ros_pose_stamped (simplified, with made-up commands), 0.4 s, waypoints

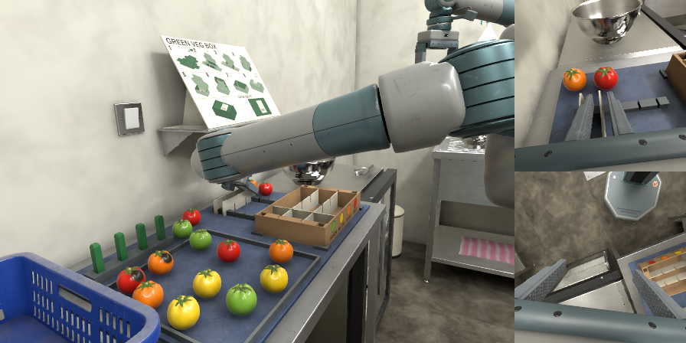R 490 -255 380, 0 0 -100, 0 100 0, 128. L 845 222 51, 43 -71 -56, -86 -51 0, 26. Base. Camera -189 709 405, 87 -43 -24, -46 -89 -5
right_pose: {position: {x: 0.4902, y: -0.2551, z: 0.3802}, orientation: {x: 0.000, y: -1.000, z: 0.000, w: 0.001}}
right_gripper: {position: 0.1280}
left_pose: {position: {x: 0.8450, y: 0.2222, z: 0.0505}, orientation: {x: 0.768, y: -0.437, z: 0.408, w: 0.230}}
left_gripper: {position: 0.0259}
base: {forward: 0.0000, left: 0.0000, turn_left: 0.000}

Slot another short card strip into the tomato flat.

right_pose: {position: {x: 0.4900, y: -0.2548, z: 0.3804}, orientation: {x: 0.000, y: -1.000, z: 0.000, w: 0.001}}
left_pose: {position: {x: 0.8450, y: 0.2223, z: 0.0505}, orientation: {x: 0.769, y: -0.434, z: 0.406, w: 0.235}}
left_gripper: {position: 0.0000}
base: {forward: 0.0005, left: 0.0001, turn_left: 0.000}
